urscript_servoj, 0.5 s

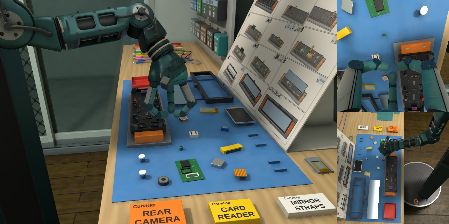R joints -48 -8 102 -35 -70 -118, 328 186 58, 4 4 -100, -99 15 -4, 16, tips 0 -17 136, 14 8 136, -14 8 137. Torso joints 811. Base. Camera 594 -423 370, -37 83 -41, 92 40 -2
servoj([-0.8407, -0.1344, 1.7817, -0.6136, -1.2277, -2.0524])
rq_move(227)
set_thumb([0.000, -0.017, 0.136])
set_index([0.014, 0.008, 0.136])
set_middle([-0.014, 0.008, 0.137])
set_torso([0.811])
set_base([0.000, 0.000, 0.0000])

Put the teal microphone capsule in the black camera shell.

servoj([-0.6552, -0.0411, 1.6752, -0.6607, -1.3837, -1.8927])
rq_move(226)
set_thumb([0.000, -0.016, 0.136])
set_middle([-0.014, 0.008, 0.136])
set_base([0.000, 0.000, -0.0001])
